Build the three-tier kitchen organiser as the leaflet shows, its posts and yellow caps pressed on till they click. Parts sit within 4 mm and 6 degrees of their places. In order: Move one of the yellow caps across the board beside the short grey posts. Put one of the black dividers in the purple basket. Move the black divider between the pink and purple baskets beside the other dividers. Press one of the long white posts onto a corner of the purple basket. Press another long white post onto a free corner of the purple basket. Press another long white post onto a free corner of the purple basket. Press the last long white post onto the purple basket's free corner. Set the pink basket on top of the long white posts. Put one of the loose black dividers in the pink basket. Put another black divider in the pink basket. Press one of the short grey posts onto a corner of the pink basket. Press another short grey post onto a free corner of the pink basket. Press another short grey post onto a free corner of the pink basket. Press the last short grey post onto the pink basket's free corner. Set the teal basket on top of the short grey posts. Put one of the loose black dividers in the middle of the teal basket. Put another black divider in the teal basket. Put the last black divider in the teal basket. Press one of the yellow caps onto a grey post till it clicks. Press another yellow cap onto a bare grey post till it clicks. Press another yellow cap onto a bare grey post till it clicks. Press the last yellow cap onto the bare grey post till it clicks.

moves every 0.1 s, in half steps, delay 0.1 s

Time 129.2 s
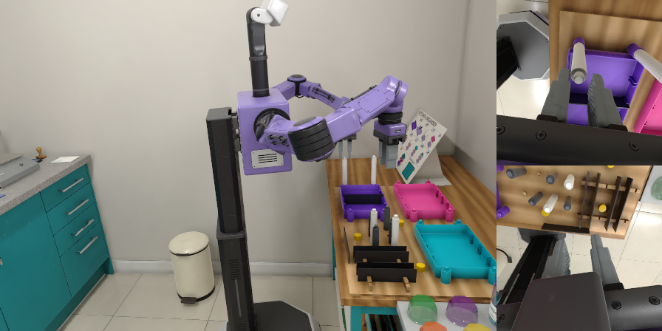C519 R596604517500600499519499402028e535558462 L596632641500600500597500476025e553560712

R488626577503484499500 L506380549
R490632561503488499500 L510386569
R492636544501490498500 L512396586e440490531
R495624527 L514406601
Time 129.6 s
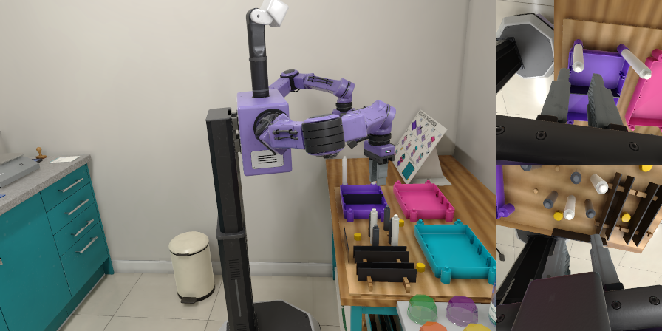C519 R594625529500600500528500404028e543558465 L597612649500600500597500476025e545555716

R497598514 L515412606
R500566504 L514414608
L514414608
L514416605
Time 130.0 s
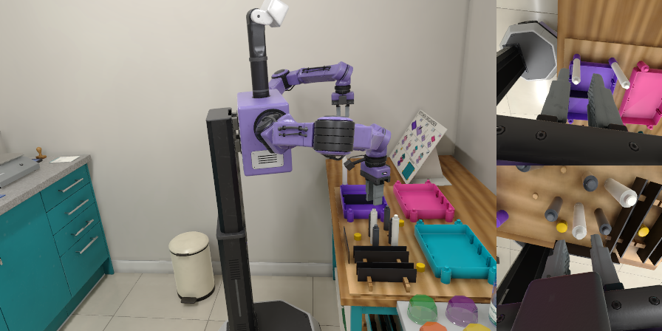C519 R594641532500600500530500404028e548560466 L600598665500600500597500476025e536556720

R500502500500500500500 L515420603
L513432589
L508452568
L507474542
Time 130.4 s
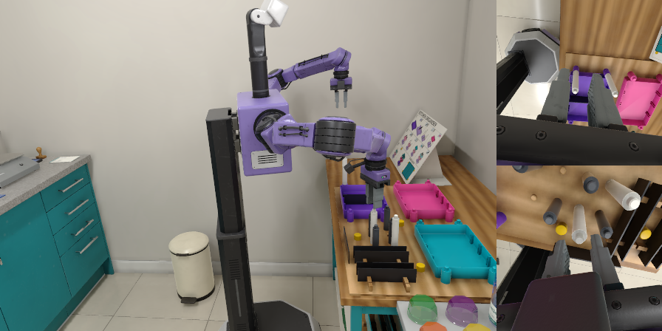C519 R594641532500600500530500404028e548560466 L602585681500600499597500476025e532555721

hold
hold
hold
L499500502
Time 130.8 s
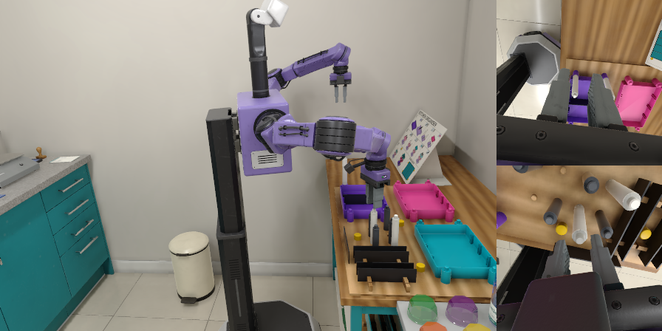C519 R594641532500600500530500404028e548560466 L603583685500600500597500476025e532554721

hold
R500502500
R501514498
R503528499
R501536498
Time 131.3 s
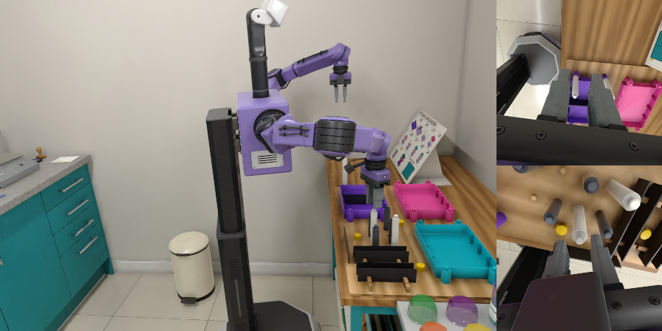C519 R594642532500600500530500404028e548561467 L603583685500600500597500476025e531554721

R500534500
R500522500
hold
hold
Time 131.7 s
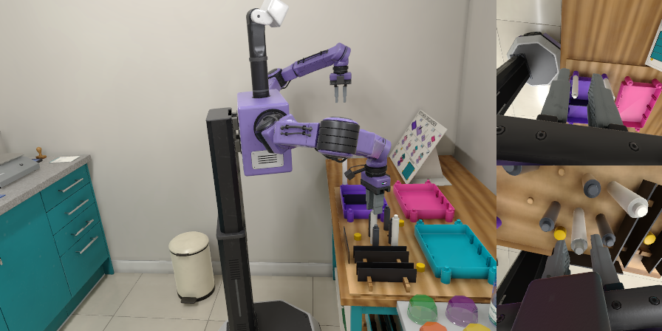C519 R594647532500600500530500404028e550561467 L603583685500600500597500476025e531554721

R500500500500500500472
hold
hold
hold
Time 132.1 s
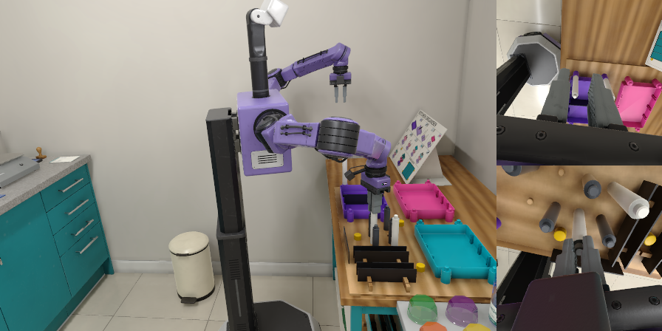C519 R594647532500600500530500404010e550561467 L603583685500600500597500476025e531554721

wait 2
R500478500e489502492
R500450500
R502412501
R501384503
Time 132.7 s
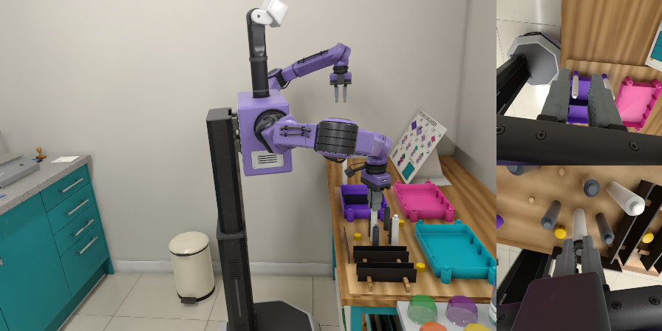C519 R594641532500600500529500404010e548561466 L603583685500600500597500476025e531554721

R507368513
R513368525
R530386550e535438537
R545414577
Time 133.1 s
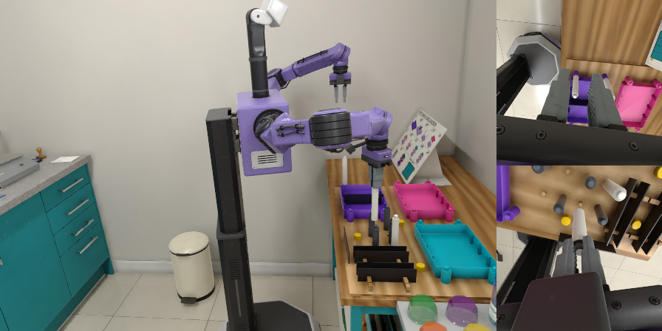C519 R596620535500600500529500404010e547553468 L602583685500600500597500476025e531554721

R559458600
R567496611 L502500501
R569526617e601478600
R568544614
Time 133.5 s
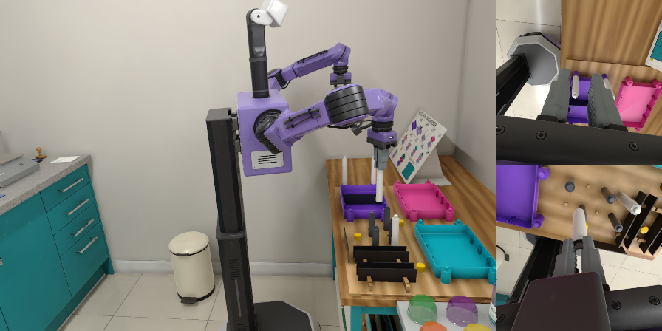C519 R606616552499600499529499404010e562543483 L603583685500600500597500476025e532554721

R561560601
R550572584
R534572555
R518562530
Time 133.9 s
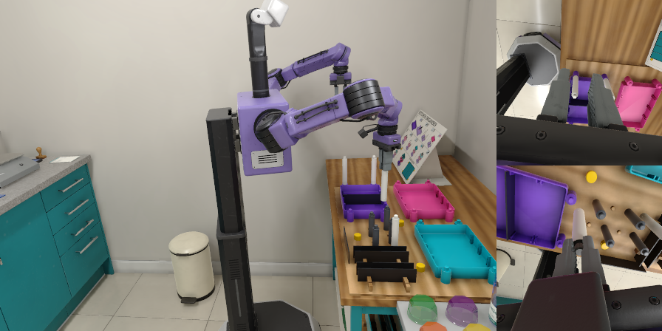C519 R615626567499600499530500404010e575546498 L603583685500600500597500476025e531554721

R506540510e514524508
R500522500e505518498
Re501510494
hold
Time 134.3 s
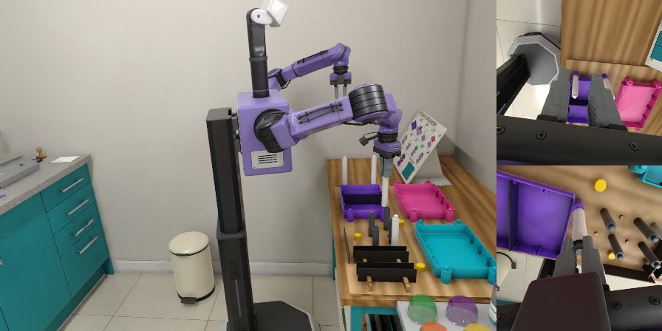C519 R616631568500600500530500404010e577549499 L603583685500600500597500476025e531554721

hold
hold
R502508501
R501514503
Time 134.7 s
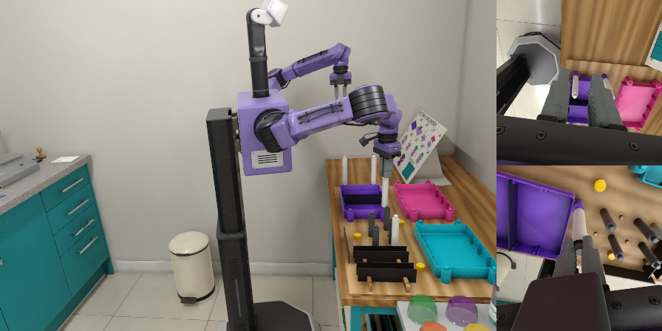C519 R616632568500600500530500404010e577549499 L603583685500600500597500476025e531554721

R501520503
R501520503
R499520502
R500520500
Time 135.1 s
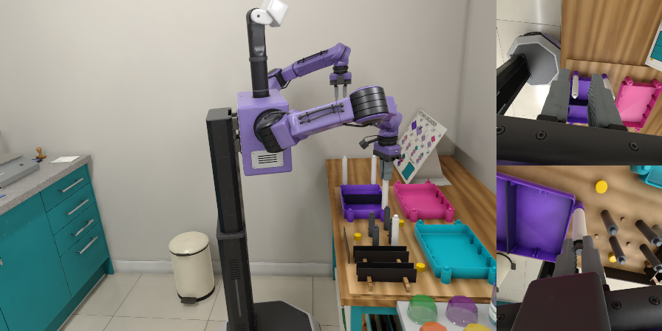C519 R616635568500600500530500404010e578550500 L603583685500600500597500476025e531554721

R500522500
R500524500
R500526500
R498528499
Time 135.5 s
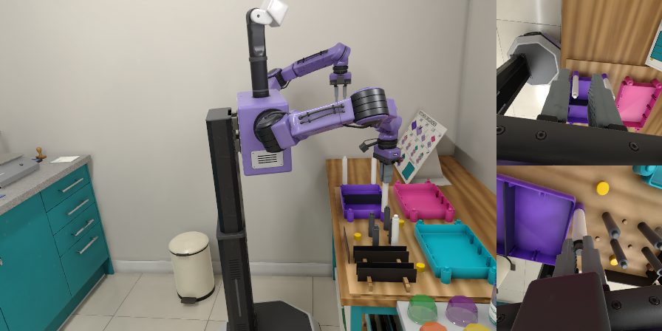C519 R616637569500600500530500405010e578551500 L602583685500600500597500476025e531554721

R499530497
R502528496
R502518496
R501508498
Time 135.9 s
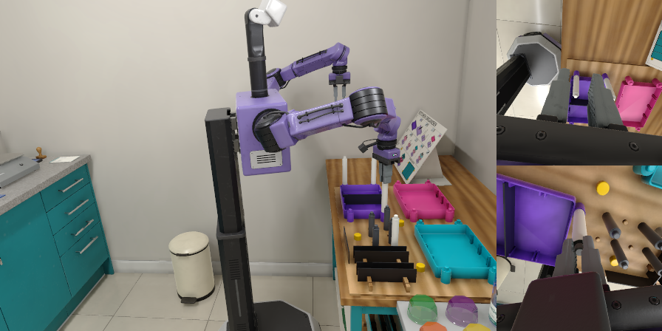C519 R616638569501600500530500404010e578551500 L602583685500600500597500476025e531554721

R501498498e498506492
R501490498e497502494
R501488498e497500494
Re498496499
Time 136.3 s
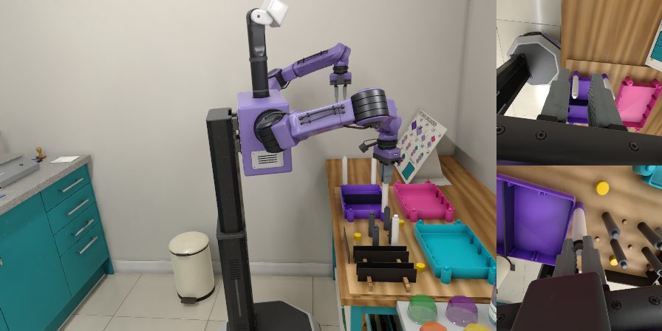C519 R616637568500600500530500405010e578552500 L603583685500600500597500476025e532555721

hold
hold
hold
hold
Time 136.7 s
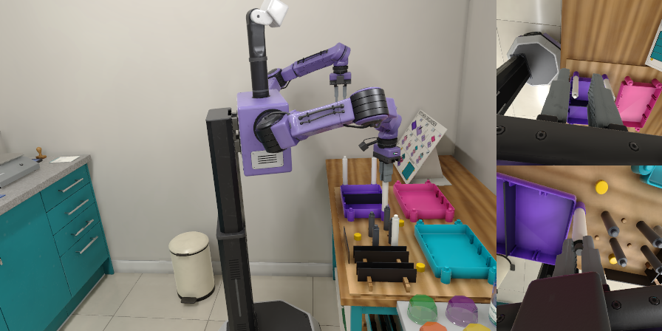C519 R616636568500600499530499404010e578551500 L603583685500600500597500476025e531554721

R500504500
R500508500502500501514
hold
hold
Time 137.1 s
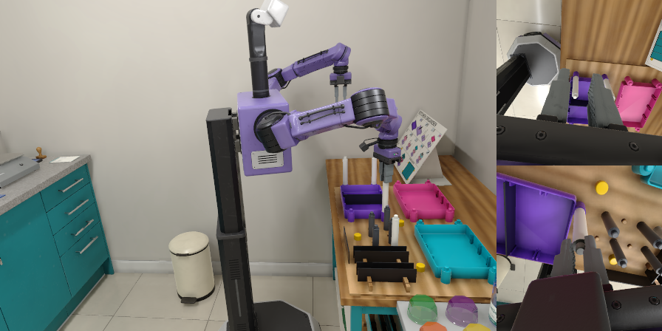C519 R616637568500600500530500405024e578552500 L603583685500600500597500476025e532554721

hold
R500498500
R499480497
R497460489500500500503
R493458455
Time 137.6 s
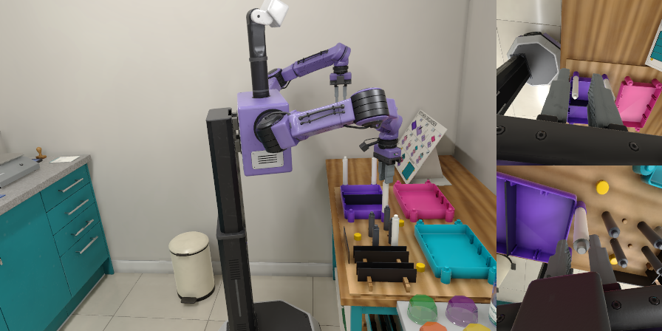C519 R616636568499600500530500404024e578552500 L603583685500600500597500476025e532554721

R485470419e453492427
R480488387e440506406
R476500371e428518397
R477504367500500500500e422524401
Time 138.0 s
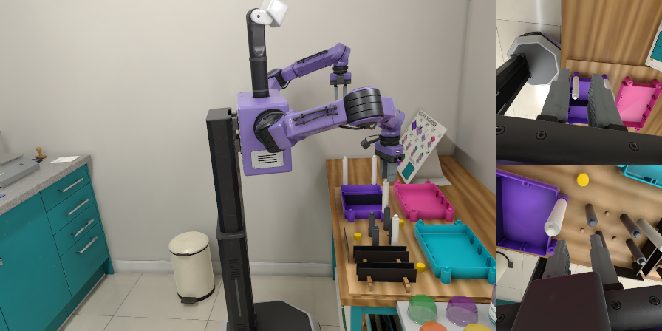C519 R613631553500600500530500404027e569550486 L603583685500600500597500476025e531554721

R477508367e414530406
R476508369e411536413
R476512371e407542420
R478526381
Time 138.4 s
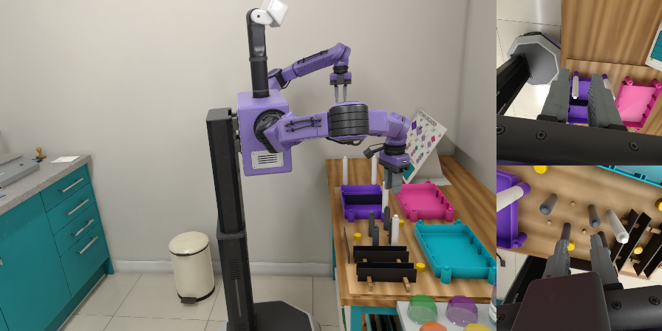C519 R609632532500600501530501404027e554556471 L603583685500600500597500476025e531554721

R482542399
R487552432
R493550462
R498534487
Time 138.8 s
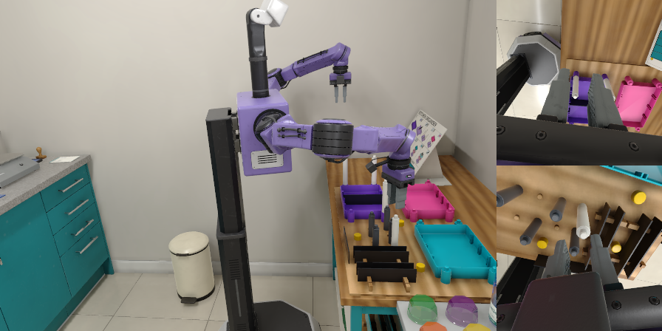C519 R607639518500600501530501404027e546562465 L603583685500600500597500476025e531554721

hold
hold
hold
hold
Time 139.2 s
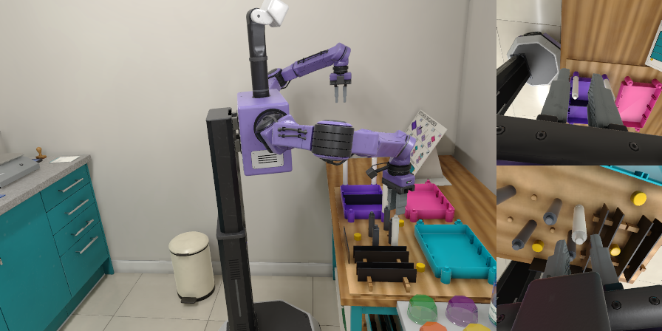C519 R607641518500600500530500404027e546562465 L603583685500600500597500476025e531554721

R500514500
R502526501
R500536500
R500532500
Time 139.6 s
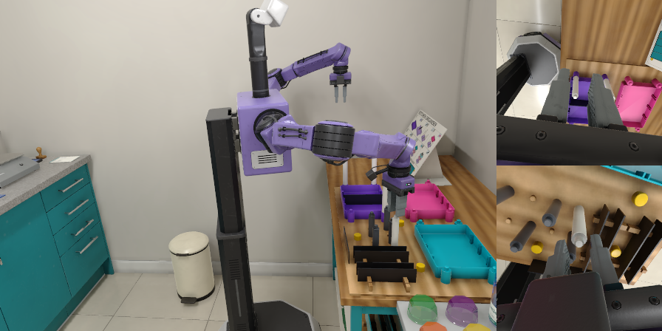C519 R607645518500600500530500404027e547563466 L603583685500600500597500476025e531554721

R500522500
hold
R500504500
R500500500500500500472
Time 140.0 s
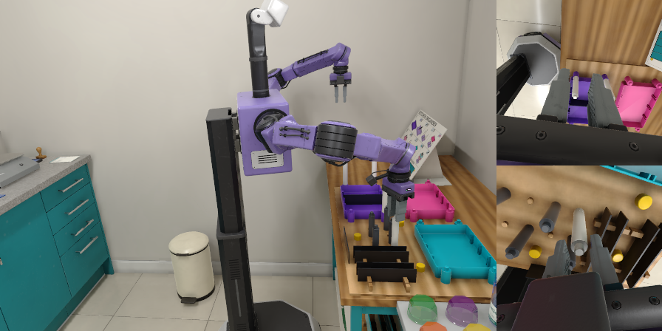C519 R607647518500600500530500404027e548563466 L603583685500600500597500476025e531554721

hold
hold
hold
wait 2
R500476500
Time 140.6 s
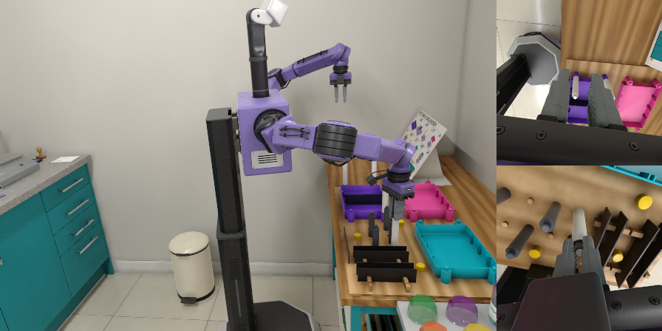C519 R607647518500600500530500404010e548563466 L603583685500600500597500476025e531554721

R500448500
R499410502
R497384505e475482491
R493370517
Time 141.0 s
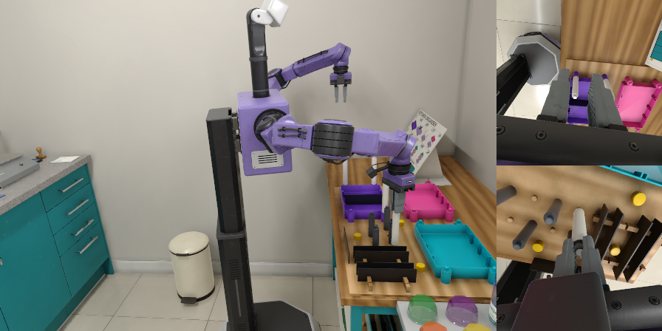C519 R607636518500600500530500404010e545561465 L603583685500600500597500476025e531554721

R486370534
R475390564
R464420592
R454460614
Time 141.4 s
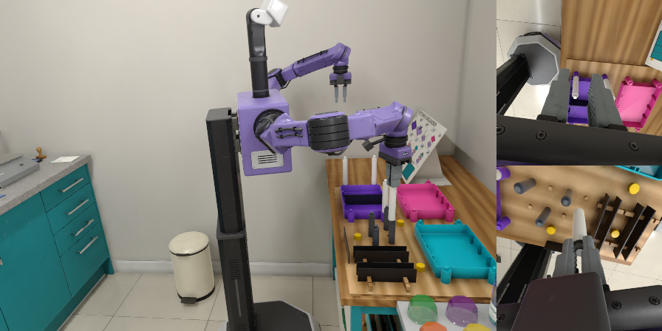C519 R604617526500600500529500404010e545554467 L603583685500600500597500476025e532554721

R448496624500500500500e555454546
R448524626e565462556
R448540626e572468564
R448546626e577470576
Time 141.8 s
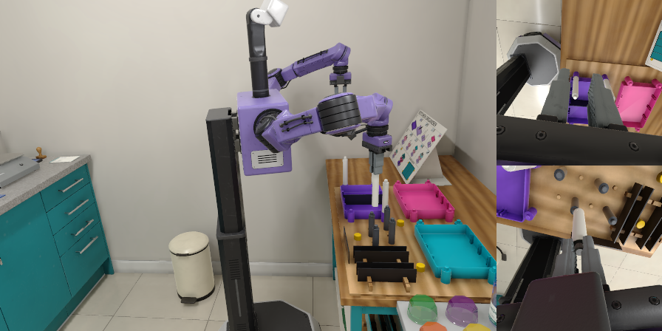C519 R596618546500600499529499404010e555547475 L603583685500600500597500476025e531554721

R450548625e580474587
R451546624e578478595
R454544614e572486598
R465544586e556498578
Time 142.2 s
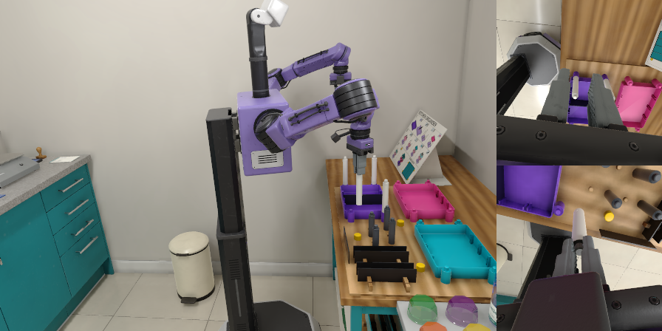C519 R588626566500600499529499404010e568542490 L603583685500600500597500476025e532554721

R477542556e539508553
R490530527e522510530
R495518509500500500500e512508511
hold
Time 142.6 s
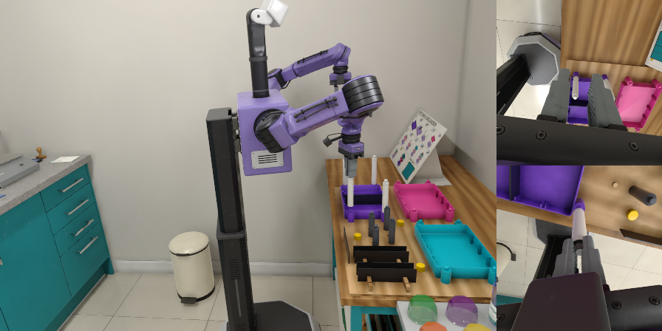C519 R585631573500600500530500404010e573543497 L603583685500600500597500476025e532554721

hold
hold
R503508499
R506516497
